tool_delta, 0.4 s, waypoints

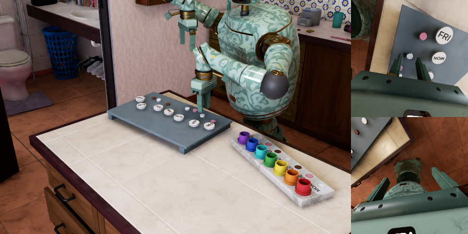R 48 477 1692, 0 100 0, -34 0 94, 110. L 103 625 1345, 1 100 0, -60 0 -80, 34. Base. Camera 701, 0 44 90, 100 1 0

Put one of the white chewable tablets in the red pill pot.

R500500500 L497501526500500500500 B500500500
